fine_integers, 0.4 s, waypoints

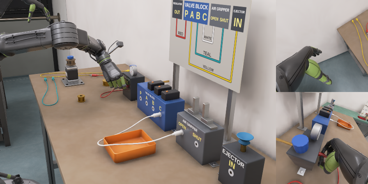R 560 -366 45, 36 -9 -93, -23 -97 1, 1, tips 18 35 106, 18 57 108, 7 45 63, -10 43 56, -22 42 51. L 431 375 286, 0 0 -100, -100 0 0, 96, tips 15 12 123, 21 -106 124, 4 -106 125, -13 -107 122, -28 -104 102. Base. Camera -92 -1432 508, 53 77 -36, 82 -57 0
56015,-36562,4532,30159,-3420,5830,125,1776,3484,10614,1840,5711,10802,663,4508,6273,-977,4282,5589,-2155,4194,5109,43072,37484,28563,22192,-22191,-16,9600,1504,1197,12309,2111,-10564,12424,400,-10618,12530,-1255,-10691,12154,-2815,-10436,10223,0,0,0

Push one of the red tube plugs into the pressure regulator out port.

55475,-36399,5344,30164,-3416,5817,1351,1604,2430,10764,1725,6793,10737,663,4408,6773,-977,4282,5889,-2155,3994,5309,42953,37544,28596,22201,-22193,-10,9600,1502,1196,12309,2112,-10564,12424,400,-10618,12530,-1256,-10692,12154,-2815,-10435,10223,-36,10,-8
